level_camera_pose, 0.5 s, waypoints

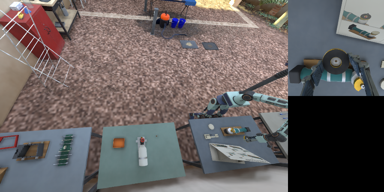R 1388 1141 72, 0 100 0, -93 0 -38, 73. Base. Camera 2117, 9 88 46, 99 -10 0
R847785268500600500407500462073 B500500500

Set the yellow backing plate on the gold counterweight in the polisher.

R826778294500600501404500528066
